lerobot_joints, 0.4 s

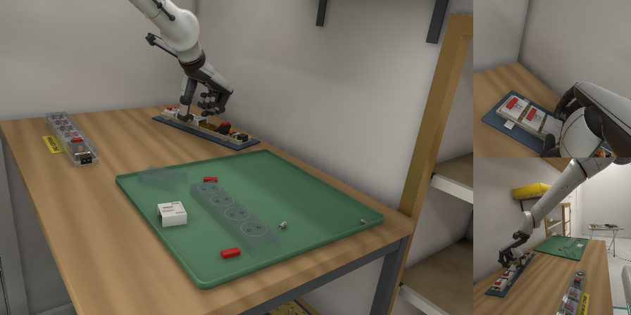R joints -10 26 100 26 26 -39, 699 193 23, -8 13 -99, 95 32 -3, 22, tips 23 37 154, 24 96 156, 9 64 89, -15 61 80, -31 60 72. Torso joints 404. Camera 207 -762 365, 51 77 -38, 85 -53 8
{"j1.pos": -10.1, "j2.pos": 26.4, "j3.pos": 99.8, "j4.pos": 25.6, "j5.pos": 26.1, "j6.pos": -38.7, "grip.pos": 16, "thumb_x.pos": 22.8, "thumb_y.pos": 37.2, "thumb_z.pos": 154.3, "index_x.pos": 24.0, "index_y.pos": 96.0, "index_z.pos": 155.6, "middle_x.pos": 9.1, "middle_y.pos": 64.2, "middle_z.pos": 89.3, "ring_x.pos": -14.7, "ring_y.pos": 60.9, "ring_z.pos": 79.7, "little_x.pos": -31.1, "little_y.pos": 59.8, "little_z.pos": 72.4, "t1.pos": 404.0}

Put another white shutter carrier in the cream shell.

{"j1.pos": -10.1, "j2.pos": 27.2, "j3.pos": 100.3, "j4.pos": 27.1, "j5.pos": 25.0, "j6.pos": -39.5, "grip.pos": 5, "thumb_x.pos": 25.6, "thumb_y.pos": 51.8, "thumb_z.pos": 149.8, "index_x.pos": 25.9, "index_y.pos": 83.1, "index_z.pos": 151.0, "middle_x.pos": 9.2, "middle_y.pos": 64.3, "middle_z.pos": 89.2, "ring_x.pos": -15.0, "ring_y.pos": 61.1, "ring_z.pos": 79.4, "little_x.pos": -30.6, "little_y.pos": 59.4, "little_z.pos": 72.8, "t1.pos": 403.6}
